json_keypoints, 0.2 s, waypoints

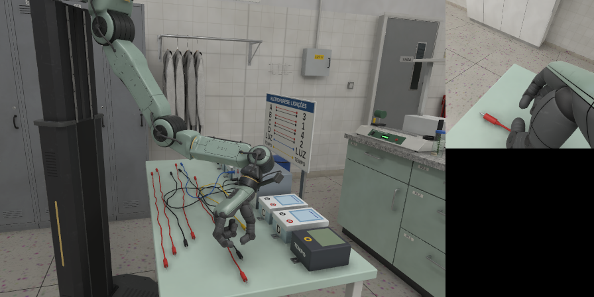R 590 -302 64, 21 -29 -93, -82 -57 0, 9, tips 22 36 129, 23 77 131, 8 52 89, -13 48 79. Base. Camera 680 -1023 528, -18 95 -25, 98 20 3
{"arm": {"points": [565.0, -266.8, 176.2, 601.8, -293.7, 64.3, 578.1, -310.3, 64.2], "thumb": [22.1, 36.4, 128.8], "index": [23.4, 76.5, 130.8], "middle": [7.8, 52.2, 89.2], "ring": [-13.3, 48.4, 79.3]}, "base": [0.0, 0.0, 0.000]}

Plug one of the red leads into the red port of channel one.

{"arm": {"points": [565.0, -266.9, 159.6, 601.9, -293.9, 47.7, 578.4, -310.3, 47.6], "thumb": [22.0, 36.6, 128.7], "index": [23.6, 75.9, 131.1], "middle": [7.9, 52.5, 89.1], "ring": [-13.3, 48.5, 78.9]}}
